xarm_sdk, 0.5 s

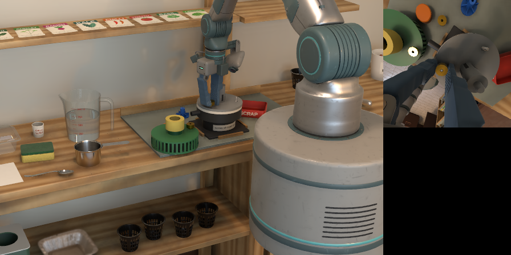R 611 154 118, 0 0 -100, 57 -82 0, 23. Base. Camera -1252 515 867, 90 -14 -41, -15 -99 2
arm.set_servo_cartesian([610.7, 153.8, 117.7, 179.9, -0.3, 34.7])
arm.set_gripper_position(219)
base.move(0.0, 0.0, 0.0)

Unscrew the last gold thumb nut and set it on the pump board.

arm.set_servo_cartesian([616.4, 162.1, 118.2, 180.0, -0.2, 86.9])
arm.set_gripper_position(171)
base.move(-0.1, 0.0, 0.0)
